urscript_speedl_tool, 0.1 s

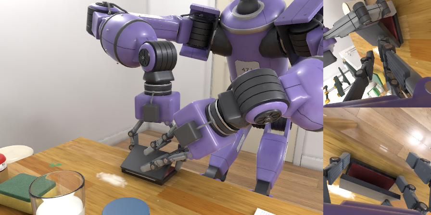R -5 298 612, 1 100 -1, 96 -1 -29, 108. L -10 245 517, -65 61 44, 44 78 -44, 15. Camera 312, 0 26 96, 100 -1 0

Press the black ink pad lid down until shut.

speedl(in_tool([0.000, 0.000, 0.000, 0.00, 0.00, 0.00]), a=5) # right
rq_move(43) # right
speedl(in_tool([0.015, 0.037, 0.046, 0.23, 0.06, 0.00]), a=5) # left
rq_move(225) # left
